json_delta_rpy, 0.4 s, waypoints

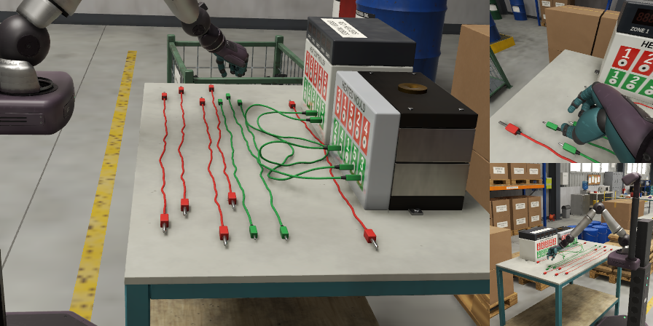R 561 385 88, -1 52 -85, 100 7 3, 12, tips 15 28 125, 15 66 125, 6 43 74, -10 40 66, -21 39 60. Base. Camera 357 -1601 574, 12 93 -36, 99 -11 5

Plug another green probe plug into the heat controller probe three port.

{"arm": {"position": {"x": -1.3, "y": 7.0, "z": -40.6}, "rotation": {"roll": 3.2, "pitch": 2.4, "yaw": -3.9}, "thumb": {"thumb_x": -0.1, "thumb_y": 0.1, "thumb_z": 0.0}, "index": {"index_x": 0.0, "index_y": 0.3, "index_z": 0.0}, "middle": {"middle_x": -0.4, "middle_y": -0.3, "middle_z": -0.4}, "ring": {"ring_x": -0.1, "ring_y": 0.0, "ring_z": -0.6}, "little": {"little_x": 0.2, "little_y": -0.1, "little_z": 0.1}}, "base": {"forward": 0.2, "left": -0.1, "turn_left": 0.0}}
